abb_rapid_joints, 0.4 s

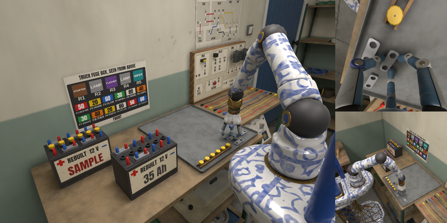R joints 41 52 11 105 -20 25 -17, 441 -240 19, 1 1 -100, 100 1 1, 35, tips 0 -25 147, 22 13 147, -23 13 147. Torso joints 592. Base. Camera -104 615 666, 71 -55 -45, -63 -77 -4
MoveAbsJ [41.1,52.5,10.9,104.6,-19.7,24.7,-17.2], vmax, fine, tool0;
g_MoveTo 34.8;
Set_thumb [0.0,-24.7,146.6];
Set_index [21.9,12.7,146.8];
Set_middle [-22.8,13.2,146.5];
Set_torso [592.1];
Set_base [0.0,0.0,0.0];

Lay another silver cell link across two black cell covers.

MoveAbsJ [41.2,52.6,11.0,104.5,-19.7,24.8,-17.3], vmax, fine, tool0;
g_MoveTo 16.0;
Set_thumb [0.0,-13.9,144.0];
Set_index [9.7,5.1,143.0];
Set_middle [-11.6,6.4,143.6];
Set_base [0.0,0.1,0.0];
